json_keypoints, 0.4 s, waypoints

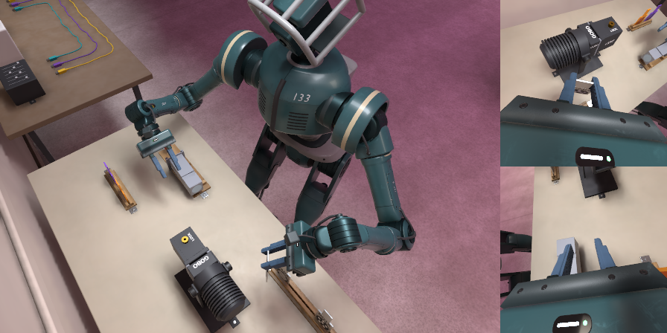R 414 -203 124, 17 74 -65, 97 -22 1, 41. L 472 233 208, 47 -58 -67, -79 -62 -1, 27. Base. Camera 751 418 1008, -46 -39 -79, -65 76 0
{"right": {"points": [393.0, -292.0, 201.6, 384.5, -196.1, 123.8, 443.5, -209.7, 124.1]}, "left": {"points": [416.1, 302.8, 287.4, 453.5, 218.4, 207.2, 490.6, 247.3, 207.9]}, "base": [0.0, 0.0, 0.000]}

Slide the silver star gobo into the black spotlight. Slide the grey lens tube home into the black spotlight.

{"right": {"points": [341.8, -324.1, 204.3, 317.4, -223.5, 126.7, 410.6, -246.8, 126.9]}, "left": {"points": [468.8, 260.2, 324.2, 478.7, 171.2, 243.7, 498.2, 175.5, 243.9]}, "base": [-0.1, 0.1, 0.000]}
